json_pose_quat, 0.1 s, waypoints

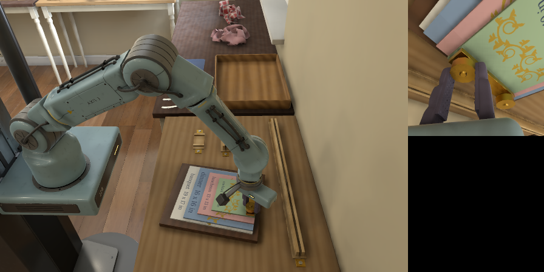R 615 -69 64, 0 0 -100, -78 63 0, 27. Base. Camera 544 -650 819, -6 75 -65, 100 4 -4
{"arm": {"position": [0.615, -0.069, 0.064], "rotation": [0.001, -0.431, 0.903, -0.002], "gripper": 0.027}, "base": [0.000, 0.000, 0.000]}

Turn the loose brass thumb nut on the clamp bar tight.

{"arm": {"position": [0.621, -0.065, 0.065], "rotation": [0.001, -0.099, 0.995, -0.002], "gripper": 0.001}, "base": [0.000, -0.001, 0.000]}
